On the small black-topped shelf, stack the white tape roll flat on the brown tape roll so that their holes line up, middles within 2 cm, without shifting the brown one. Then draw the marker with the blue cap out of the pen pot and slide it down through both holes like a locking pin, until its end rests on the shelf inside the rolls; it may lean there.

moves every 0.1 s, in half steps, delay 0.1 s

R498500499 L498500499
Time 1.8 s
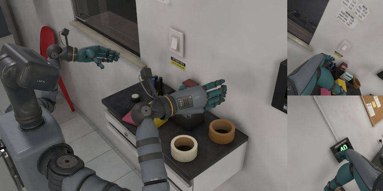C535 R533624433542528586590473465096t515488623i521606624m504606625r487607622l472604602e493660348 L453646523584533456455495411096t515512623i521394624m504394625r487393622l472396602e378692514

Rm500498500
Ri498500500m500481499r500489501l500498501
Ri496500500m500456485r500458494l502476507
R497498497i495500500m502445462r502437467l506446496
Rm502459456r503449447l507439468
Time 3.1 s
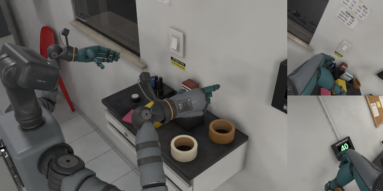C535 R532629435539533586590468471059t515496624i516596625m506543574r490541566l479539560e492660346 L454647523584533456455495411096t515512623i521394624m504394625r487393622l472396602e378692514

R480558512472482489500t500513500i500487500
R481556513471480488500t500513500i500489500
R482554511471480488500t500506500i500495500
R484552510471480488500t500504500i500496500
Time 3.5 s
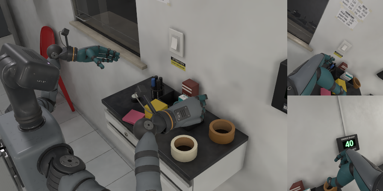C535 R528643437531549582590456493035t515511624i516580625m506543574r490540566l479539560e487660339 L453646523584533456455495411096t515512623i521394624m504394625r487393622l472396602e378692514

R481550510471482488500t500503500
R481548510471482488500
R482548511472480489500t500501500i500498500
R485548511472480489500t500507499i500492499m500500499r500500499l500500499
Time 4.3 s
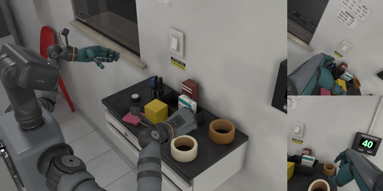C535 R521667442521577560576448539028t515517624i515576625m506543575r490540566l479539559e486660338 L453646523584533456455495411096t515512623i521394624m504394625r487393622l472396602e378692514

R481556513472480489500
R482560511471480488500
R487562510471482488500
R489566507472484489500
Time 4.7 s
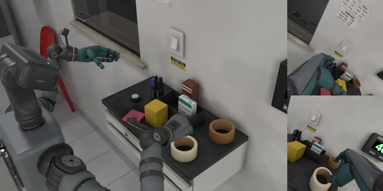C535 R517678444520586547566453559029t515517624i515577625m506543575r490540566l478539560e488664341 L453646523584533456455495411096t515512623i521394624m504394625r487393622l472396602e378692514

R490560505481488492500
R494548500491494495500
R496530499
hold
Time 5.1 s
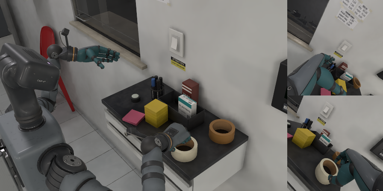C535 R516692445522591535557459571029t515517624i515577625m506543575r490540566l478539560e489667344 L453646523584533456455495411096t515512623i521394624m504394625r487393622l472396602e378692514

R498500499
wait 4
R497498497
hold
hold
R498502499t500501500
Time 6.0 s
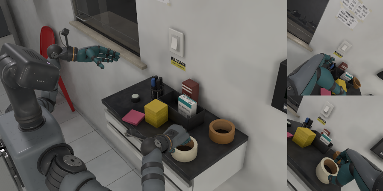C535 R516693445522591535557459571029t515517624i515577625m506543575r490540566l478539560e489667343 L453646523584533456455495411096t515512623i521394624m504394625r487393622l472396602e378692514

R500516497499498502500t500505500i500495500
R500534497
R500544497t500505500i500495500
R498544499t500504500i500495500
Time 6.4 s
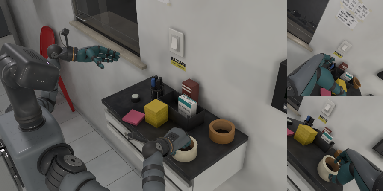C535 R516698445521591535557460572023t515521624i515573625m506543574r490540566l478539560e489668343 L453646523584533456455495411096t515512623i521394624m504394625r487393622l472396602e378692514

R498536499t500504500i500495500
R498526499t500504500i500495500
R497514497t500504500i500495500
Rt500504500i500495500
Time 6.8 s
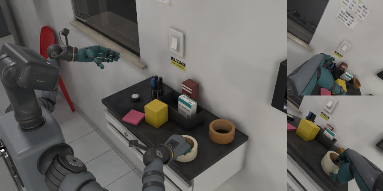C535 R516705445521591535557460572015t515525624i515568625m506543574r490540566l478539560e488671343 L453646523584533456455495411096t515512623i521394624m504394625r487393622l472396602e378692514

Rt500504500i500495500
Rt499505500i500495500
Ri500495500
Rt500505500i501494500
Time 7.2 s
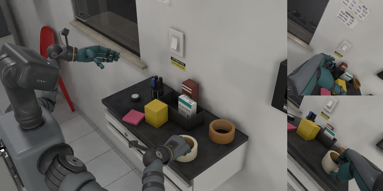C535 R516705445521591535557460572008t515530625i515562626m506543574r490540566l478539560e488671343 L453646523584533456455495411096t515512623i521394624m504394625r487393622l472396602e378692514

Rt500505500i500494500
Rt500505500i500494500
Rt501505498i501495498m500500499l500500499
Rt501511496i502489495m500500497r500500497l501500497
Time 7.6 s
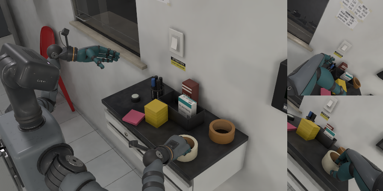C535 R516705445521591535557460571004t515532625i516559627m506543575r490540566l478539560e488671343 L453646523584533456455495411096t515512623i521394624m504394625r487393622l472396602e378692514

Rt502517494i503483493
Rt502518494m500500497r500500497l501501497
Ri503484494m500500497r500500497l501500497
Rm500500497l501500498
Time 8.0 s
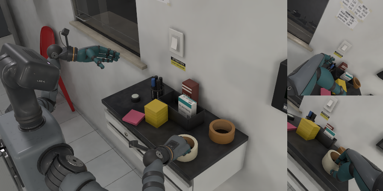C535 R516706445521591535557460572001t515534624i516556625m506544571r490540563l479540556e488671343 L453646523584533456455495411096t515512623i521394624m504394625r487393622l472396602e378692514

Rm500500497r500500497l500500498
Rm500500497r500500497l500500498
R498496499
R500478500m500500497r500501497l500501498
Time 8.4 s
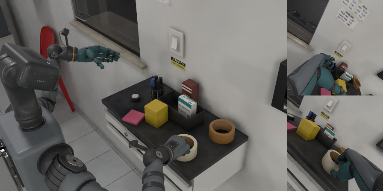C535 R516705445521591535557460572001t515534624i517556625m506544567r490540559l479540554e488671343 L453646523584533456455495411096t515512623i521394624m504394625r487393622l472396602e378692514

R503456503
R513438509500504500500m500500497
R528432516500508500500m500501498r500501499l500501499
R546442529503512500500e529498549
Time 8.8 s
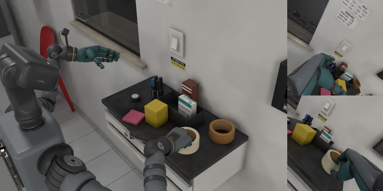C535 R519695447521591534559460570001t515534624i517556625m506544564r490541557l479541552e489669345 L453646523584533456455495411096t515512623i521394624m504394625r487393622l472396602e378692514

R563456540501516498500
R573474544501516498500m500500499r499501499
R576488546501516498500
R576494546501518498500
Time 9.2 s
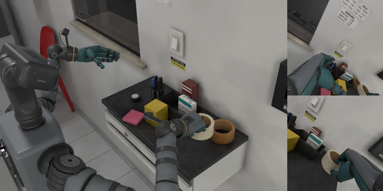C535 R534687456525591532566460563002t515534624i517556625m506545563r490542556l478541551e496670357 L454646523584533456455495411096t515512623i521394624m504394625r487393622l472396602e378692514

R575496545501516498500
R567498539501512498500
R555500531501510496500
R537508521501508496500
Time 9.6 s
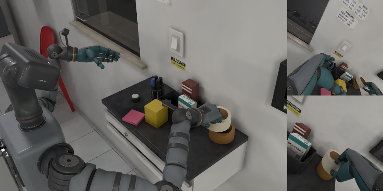C535 R548687465527592530572460557002t515534624i517556625m506545563r490542556l478541551e500671373 L454646523584533456455495411096t515512623i521394624m504394625r487393622l472396602e378692514

R522514511
R509512502
hold
hold
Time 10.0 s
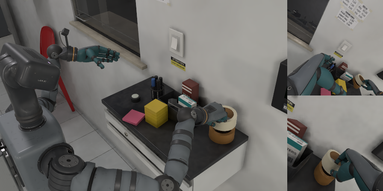C535 R554689468529591529574459554002t515534624i517556625m506545563r490542556l478541551e501672378 L453646523584533456455495411096t515512623i521394624m504394625r487393622l472396602e377692514

hold
R498510496499500502500
R498522493496500505500
R497524495
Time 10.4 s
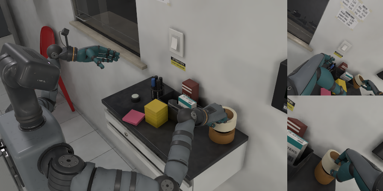C535 R554691468529592528574460554002t515534624i517556625m506545563r490542556l478541551e500672378 L453646523584533456455495411096t515512623i521394624m504394625r487393622l472396602e377692514

R497518497
R497510497500500500500t503517494
hold
hold
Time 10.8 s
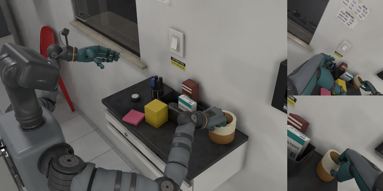C535 R554694468528592527574462555001t515534624i517556625m506545563r490542556l478541551e500673378 L453646523584533456455495411096t515512623i521394624m504394625r487393622l472396602e378692514

hold
R500502497t502509497i501492497
Rt499500500i500499500
R498504496t500499500i500501500
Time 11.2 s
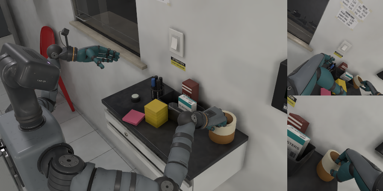C535 R554694467528592527574462555002t515534624i517557626m506545563r490542556l478541551e500673378 L453646523584533456455495411096t515512623i521394624m504394625r487393622l472396602e378692514

Rt500498500i500501500
Rt500498500i500501499
R498498499t500497500i500502500
R498498499500500500500t500492500i499510499m500499504r500500503l500499502
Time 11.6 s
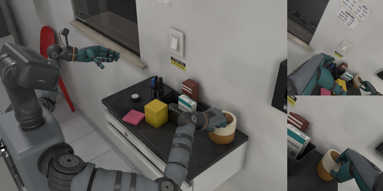C535 R554695467527592527574462555005t515532624i517559625m506545563r490542556l478541551e500673378 L453646523584533456455495411096t515512623i521394624m504394625r487393622l472396602e378692514

R498496499t500487500i499515500r500499504l501498505
R497480497t500484500i499517500m500499508r501497504l500499504
R496458499t500489500m500500506r500499505
R488444511498496496500m500500506r500499505l500500502
